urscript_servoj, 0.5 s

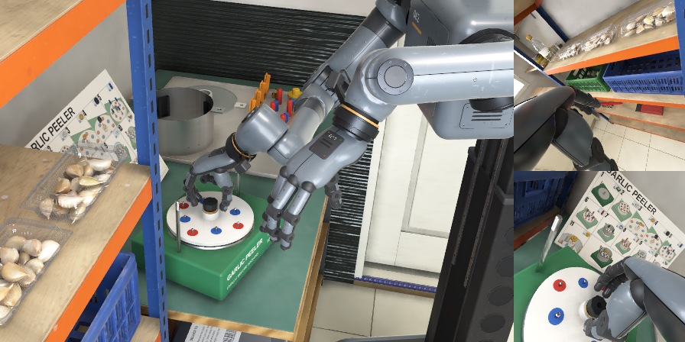R joints 36 9 -58 90 -2 -100 89, 546 35 129, 0 0 -100, 89 -45 0, 45, tips 17 16 123, 26 77 124, 6 77 125, -13 40 66. L joints 65 134 -66 123 -88 56 -134, 428 432 384, 0 -1 -100, -87 -50 1, 96, tips 17 13 122, 29 -106 123, 6 -107 125, -18 -107 121. Torso joints 742. Base. Camera 593 1201 958, -10 -83 -54, -99 10 3
servoj([0.6341, 0.1557, -1.0094, 1.5668, -0.0317, -1.7472, 1.5615]) # right
rq_move(136) # right
set_thumb([0.017, 0.016, 0.123]) # right
set_index([0.026, 0.077, 0.124]) # right
set_middle([0.006, 0.077, 0.125]) # right
set_ring([-0.013, 0.040, 0.066]) # right
servoj([1.1387, 2.3363, -1.1433, 2.1439, -1.5366, 0.9692, -2.3401]) # left
rq_move(0) # left
set_thumb([0.017, 0.013, 0.122]) # left
set_index([0.029, -0.106, 0.123]) # left
set_middle([0.006, -0.107, 0.125]) # left
set_ring([-0.018, -0.107, 0.121]) # left
set_torso([0.742])
set_base([0.000, 0.000, 0.0000])

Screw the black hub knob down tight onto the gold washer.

servoj([0.6622, 0.5470, -1.0379, 1.8369, 0.4484, -1.1202, 0.6924]) # right
rq_move(135) # right
set_index([0.026, 0.078, 0.124]) # right
set_ring([-0.013, 0.040, 0.067]) # right
servoj([1.1396, 2.3364, -1.1407, 2.1442, -1.5359, 0.9722, -2.3399]) # left
